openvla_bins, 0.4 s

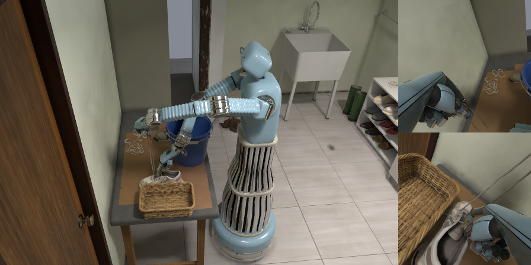R -169 220 1953, 35 72 60, -94 30 18, 0, tips 34 119 86, 32 165 127, 6 63 69, -9 58 63, -21 58 57. L -265 6 1754, 23 73 64, 74 30 -60, 0, tips 16 -85 124, 18 -93 128, 6 -70 80, -10 -65 57, -22 -62 51. Camera 1477, 1 -79 -61

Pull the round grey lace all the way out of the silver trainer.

138 111 115 128 128 128 0 128 128 128 128 130 128 128 128 128 128 128 128 128 128 128 128 128 128 128 128 128 0 128 128 128 128 128 128 128 128 128 128 128 128 128 128 128
